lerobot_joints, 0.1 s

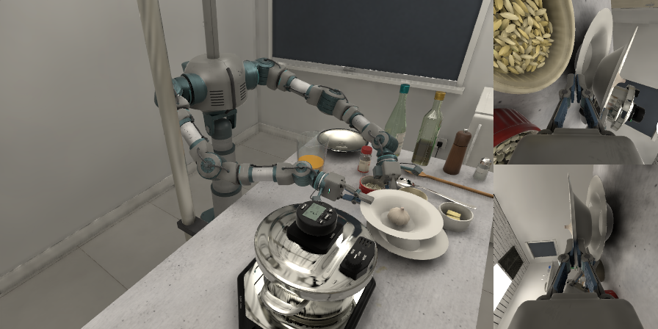R joints 54 1 -51 61 -27 -28 -25, 769 49 97, 95 30 -8, -7 -3 -100, 3. L joints 76 24 -76 42 -69 34 47, 795 157 47, 64 -55 -55, 42 -35 84, 2. Torso joints 369. Base. Camera 1165 -633 687, -71 47 -53, 57 82 -4
{"right_j1.pos": 54.1, "right_j2.pos": 1.4, "right_j3.pos": -51.3, "right_j4.pos": 61.2, "right_j5.pos": -27.3, "right_j6.pos": -27.7, "right_j7.pos": -24.5, "right_grip.pos": 3, "left_j1.pos": 75.9, "left_j2.pos": 23.5, "left_j3.pos": -76.5, "left_j4.pos": 42.1, "left_j5.pos": -69.4, "left_j6.pos": 34.1, "left_j7.pos": 47.0, "left_grip.pos": 2, "t1.pos": 369.2, "forward.pos": 0.0, "left.pos": 0.0, "turn_left.pos": 0.0}

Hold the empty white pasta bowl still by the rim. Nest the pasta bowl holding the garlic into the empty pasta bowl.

{"right_j1.pos": 55.7, "right_j2.pos": -4.9, "right_j3.pos": -46.9, "right_j4.pos": 48.1, "right_j5.pos": -36.9, "right_j6.pos": -20.6, "right_j7.pos": -18.3, "right_grip.pos": 0, "left_j1.pos": 76.0, "left_j2.pos": 23.4, "left_j3.pos": -76.7, "left_j4.pos": 42.0, "left_j5.pos": -69.5, "left_j6.pos": 34.2, "left_j7.pos": 47.6, "left_grip.pos": 0, "t1.pos": 369.3, "forward.pos": 0.0, "left.pos": -0.2, "turn_left.pos": 0.0}
